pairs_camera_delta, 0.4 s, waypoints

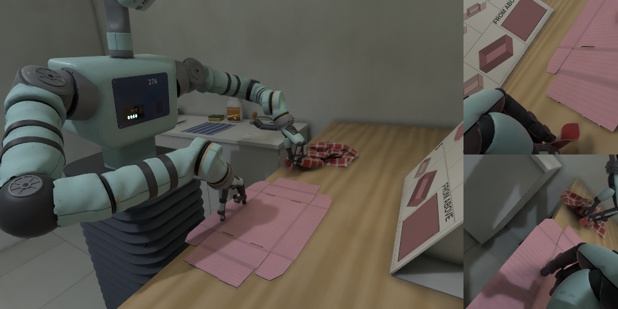R 8 138 689, 9 93 36, 61 -34 72, 54, tips 15 -7 102, 13 82 105, 5 37 62. L 201 22 859, 8 94 34, -62 -22 75, 0, tips 12 -30 105, 17 -41 105, 2 -41 105. Base. Camera 376, -8 -94 -34

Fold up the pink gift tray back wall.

R: position x=+0 y=+5 z=+1 rotation rx=-0.2 ry=+0.1 rz=+0.4 grip=-15 thumb thumb_x=+1 thumb_y=+1 thumb_z=+0 index index_x=+0 index_y=-8 index_z=+1 middle middle_x=+0 middle_y=+0 middle_z=+0 | L: position x=+67 y=-1 z=+24 rotation rx=+0.2 ry=+3.4 rz=+1.1 thumb thumb_x=+4 thumb_y=-25 thumb_z=-11 index index_x=-1 index_y=+15 index_z=-7 middle middle_x=+2 middle_y=+7 middle_z=-4 | base forward=+0 left=+0 turn_left=+0.0
